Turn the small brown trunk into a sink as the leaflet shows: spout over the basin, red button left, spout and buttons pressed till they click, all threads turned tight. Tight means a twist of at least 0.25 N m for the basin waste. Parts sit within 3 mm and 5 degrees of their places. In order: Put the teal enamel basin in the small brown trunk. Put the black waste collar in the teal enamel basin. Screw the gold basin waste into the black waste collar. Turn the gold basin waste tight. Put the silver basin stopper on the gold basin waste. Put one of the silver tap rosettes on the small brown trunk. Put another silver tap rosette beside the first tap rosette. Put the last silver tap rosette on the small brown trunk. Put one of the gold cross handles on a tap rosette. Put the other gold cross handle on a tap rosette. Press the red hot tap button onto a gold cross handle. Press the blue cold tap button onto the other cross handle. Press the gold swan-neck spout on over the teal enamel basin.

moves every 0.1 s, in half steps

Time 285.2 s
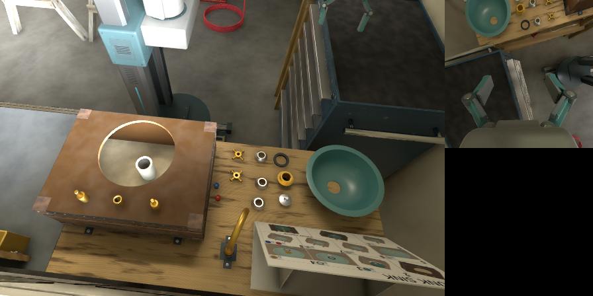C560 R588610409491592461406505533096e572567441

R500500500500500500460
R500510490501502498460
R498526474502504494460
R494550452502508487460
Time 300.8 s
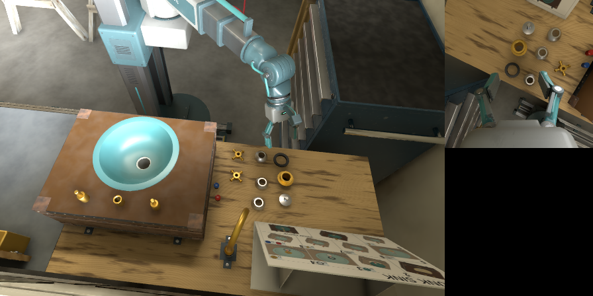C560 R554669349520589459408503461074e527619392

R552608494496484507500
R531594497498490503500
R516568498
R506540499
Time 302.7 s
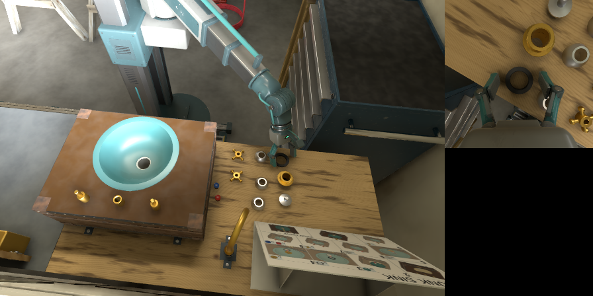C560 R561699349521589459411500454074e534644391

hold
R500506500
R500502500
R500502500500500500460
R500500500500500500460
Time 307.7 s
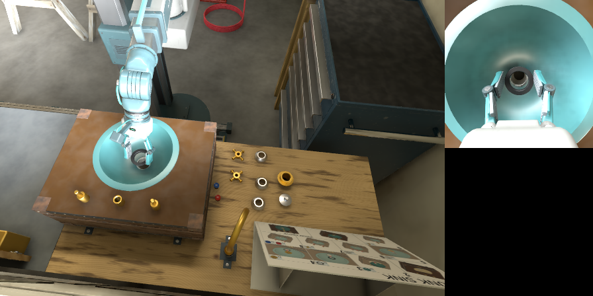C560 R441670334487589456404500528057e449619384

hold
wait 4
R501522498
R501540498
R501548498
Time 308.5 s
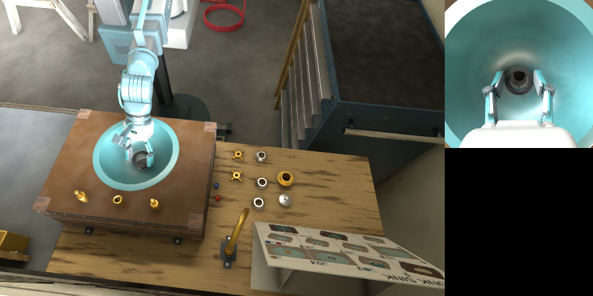C560 R441674334487589456404500528057e449622384

R501538498
R500524500
R500512500
R500506500
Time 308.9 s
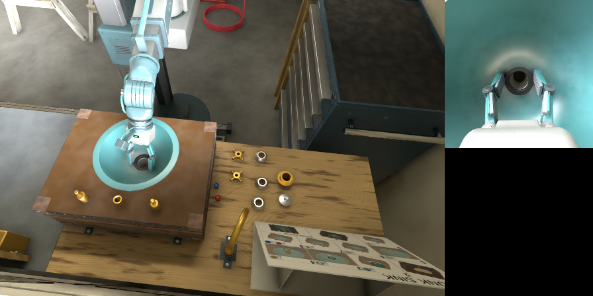C560 R442678334487589456404500528057e449626384

hold
hold
hold
R500500500500500500510
hold
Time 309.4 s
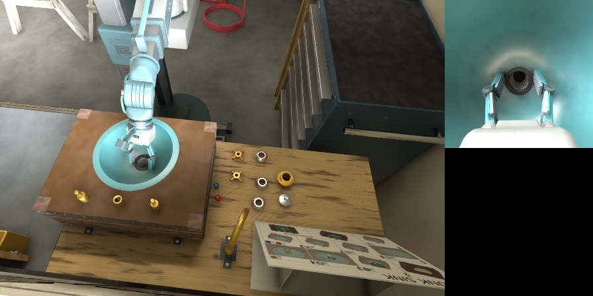C560 R442678334487589456404500528057e449626384

hold
hold
hold
hold
R500474500
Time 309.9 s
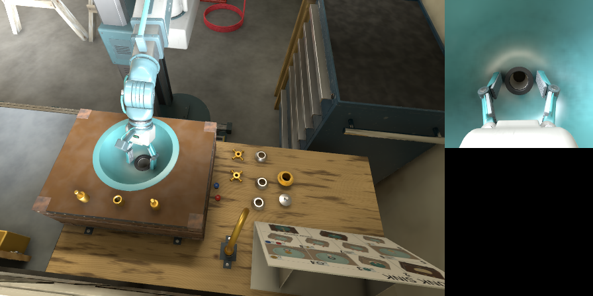C560 R442678334487589456404500528067e449626384

R503446499500500500493
R513412499503498499500
R527392499504496501500
R553388497506494502500
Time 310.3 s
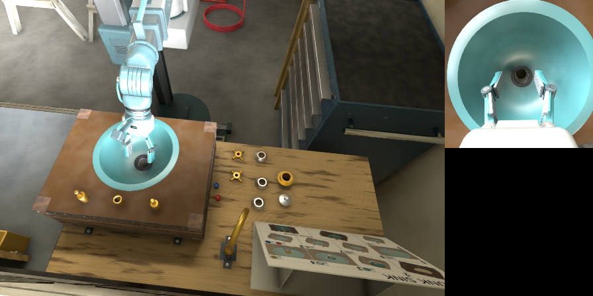C560 R444663334488589457404500527060e450616383

R577396497511490502500
R602418497512486503500
R618440493515482503500
R631462492515482503500
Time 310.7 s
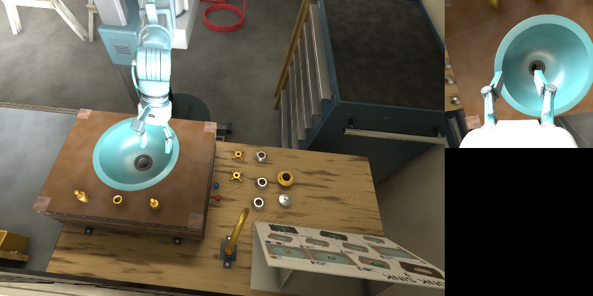C560 R461650333489592462402496519060e462602380

R637478491518480502500
R638494492518480502500
R637502494519480501500
R637510494517480500500
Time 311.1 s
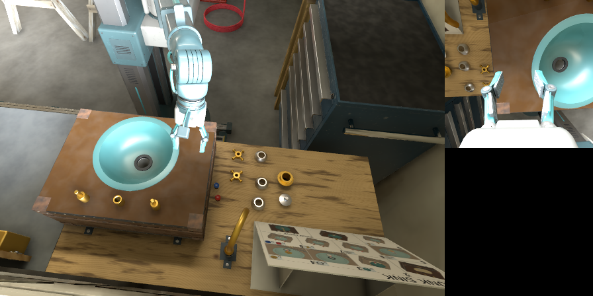C560 R485648332491595471400493507060e481598373

R637514494517480500500
R638520492517478500500
R637522494517478500500
R637524494516480498500
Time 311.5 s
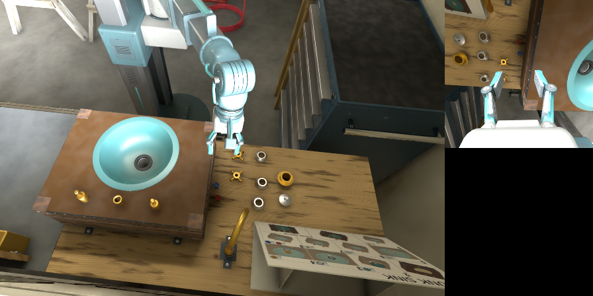C560 R508651331494598480400492494060e500599367

R635526493516480498500
R635530493516480498500
R634534495517480497500
R632542495515480496500
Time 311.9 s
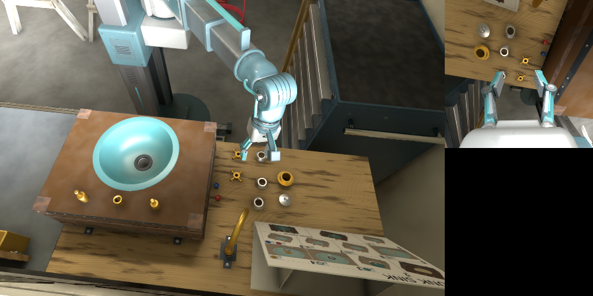C560 R531657330496599488402494482060e520602360

R629548496515480496500
R623560494514480497500
R615570494514482497500
R598584494511486495500
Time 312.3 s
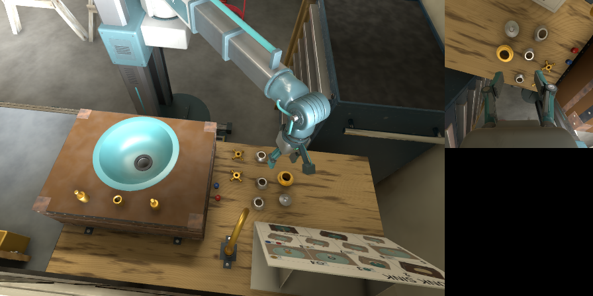C560 R552667330498600496405497470060e538610354

R575594496508488496500
R547586498505492496500
R526566498
R510540500
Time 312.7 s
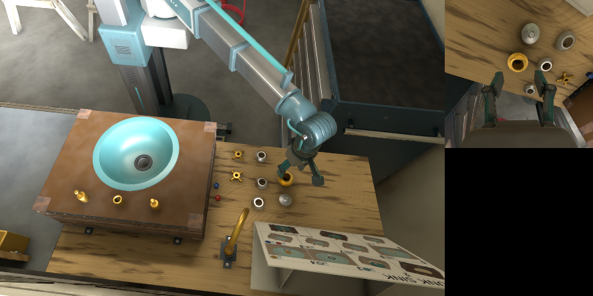C560 R560681329500600499406500466060e546623350

R503520499
R500508500500500500500
R500504500
hold
hold
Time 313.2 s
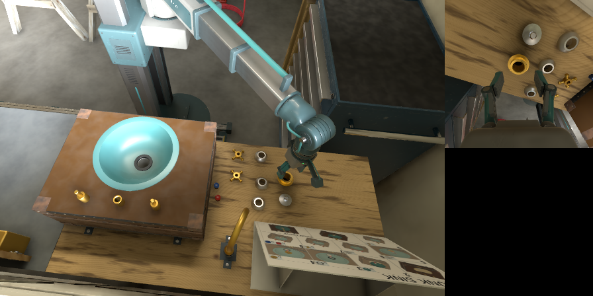C560 R561683329500600499406500466060e547625350

hold
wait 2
R500516500
R502534501
R502550501
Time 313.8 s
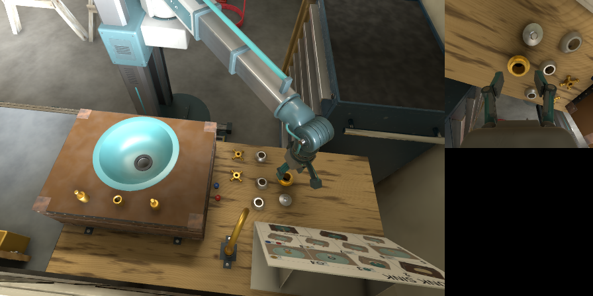C560 R561686329500600499406500466060e547627350

R502554501
R500544500
R500534500
R500518500
